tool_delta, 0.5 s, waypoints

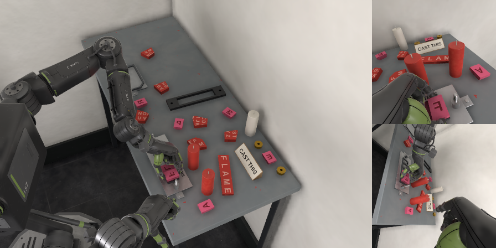R -42 899 438, 50 87 5, 14 -14 98, 72, tips 15 -12 123, 16 105 124, 6 44 75, -10 40 66, -21 39 60. L -49 1083 703, 17 89 -42, -91 -3 -42, 24, tips 16 -20 124, 16 -73 125, 6 -45 62, -10 -43 56, -22 -41 51. Base. Camera 1116, 0 76 65, 100 0 0

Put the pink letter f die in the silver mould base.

R500500500500500500499t500500500i500500500m500500500r500500500l500500500 L497500506500500500485t502477494i502521494m500500500r500501500l501500500
